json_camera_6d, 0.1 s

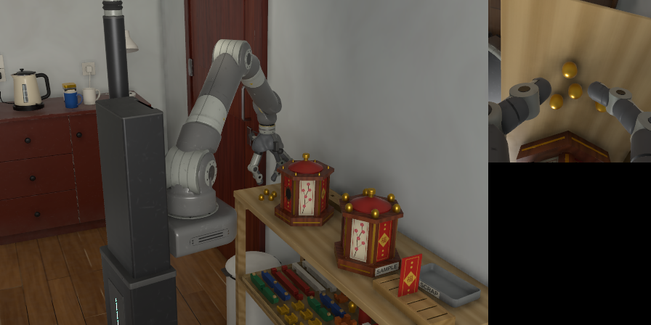R 85 54 2147, 1 94 33, 83 -19 52, 39, tips 0 -32 176, 30 120 161, 0 30 178, -30 120 161. Base. Camera 826, 0 -94 -33
{"arm": {"position": [0.085, 0.054, 2.147], "rotation": [-0.552, -0.271, 0.788, 0.834, -0.190, 0.519], "gripper": 0.039, "thumb": [0.000, -0.032, 0.176], "index": [0.030, 0.120, 0.161], "middle": [0.000, 0.030, 0.178], "ring": [-0.030, 0.120, 0.161]}, "base": [0.000, 0.000, 0.000]}

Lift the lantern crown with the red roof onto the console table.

{"arm": {"position": [0.091, 0.014, 2.121], "rotation": [-0.546, -0.273, 0.792, 0.838, -0.187, 0.513], "gripper": 0.040, "thumb": [0.000, -0.033, 0.176], "index": [0.030, 0.123, 0.158], "middle": [0.000, 0.031, 0.178], "ring": [-0.030, 0.123, 0.158]}, "base": [0.000, 0.000, 0.000]}
